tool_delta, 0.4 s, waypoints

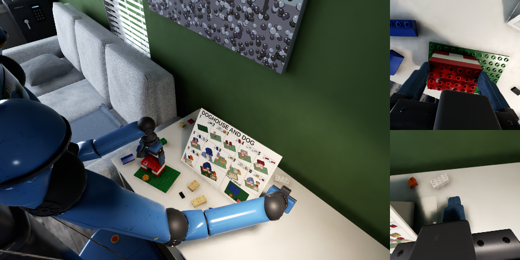R 356 841 461, 53 64 56, 73 0 -68, 0. L -202 902 686, 1 100 1, 86 0 -51, 89. Base. Camera 978, 0 72 70, 100 0 0

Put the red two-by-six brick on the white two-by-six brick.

R501500503500500500501 L500500501500499501505 B500500500
